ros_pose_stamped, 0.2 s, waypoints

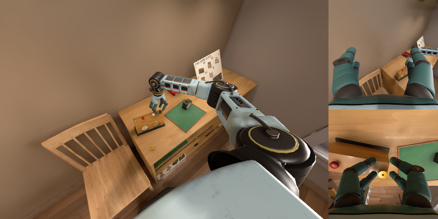R 541 -278 132, 0 0 -100, 4 -100 0, 28, tips 19 -23 131, 19 22 131, -19 23 131, -19 -23 131. L 436 197 561, 79 -60 -14, -61 -79 -1, 112, tips 19 66 131, 19 -66 131, -19 -66 131, -19 66 131. Base. Head -33 48. Camera 119 -43 673, 55 -37 -75, -55 -83 0
right_pose: {position: {x: 0.5406, y: -0.2783, z: 0.1321}, orientation: {x: -1.000, y: -0.021, z: 0.001, w: 0.001}}
right_gripper: {position: 0.0283}
right_thumb: {thumb_x: 0.0187, thumb_y: -0.0226, thumb_z: 0.1311}
right_index: {index_x: 0.0186, index_y: 0.0219, index_z: 0.1311}
right_middle: {middle_x: -0.0186, middle_y: 0.0225, middle_z: 0.1308}
right_ring: {ring_x: -0.0186, ring_y: -0.0230, ring_z: 0.1313}
left_pose: {position: {x: 0.4357, y: 0.1972, z: 0.5613}, orientation: {x: 0.715, y: -0.245, z: 0.621, w: 0.208}}
left_gripper: {position: 0.1117}
left_thumb: {thumb_x: 0.0186, thumb_y: 0.0661, thumb_z: 0.1310}
left_index: {index_x: 0.0186, index_y: -0.0661, index_z: 0.1310}
left_middle: {middle_x: -0.0186, middle_y: -0.0662, middle_z: 0.1310}
left_ring: {ring_x: -0.0186, ring_y: 0.0662, ring_z: 0.1310}
base: {forward: 0.0000, left: 0.0000, turn_left: 0.000}
head: {pan: -0.584, tilt: 0.845}

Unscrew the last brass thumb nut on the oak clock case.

right_pose: {position: {x: 0.5313, y: -0.2950, z: 0.1317}, orientation: {x: -0.877, y: 0.480, z: 0.001, w: 0.002}}
right_gripper: {position: 0.0299}
right_thumb: {thumb_x: 0.0187, thumb_y: -0.0229, thumb_z: 0.1312}
right_index: {index_x: 0.0186, index_y: 0.0231, index_z: 0.1313}
right_middle: {middle_x: -0.0186, middle_y: 0.0231, middle_z: 0.1311}
right_ring: {ring_x: -0.0186, ring_y: -0.0231, ring_z: 0.1313}
left_pose: {position: {x: 0.4355, y: 0.1970, z: 0.5614}, orientation: {x: 0.714, y: -0.245, z: 0.621, w: 0.208}}
base: {forward: 0.0006, left: 0.0007, turn_left: 0.000}
head: {pan: -0.580, tilt: 0.841}
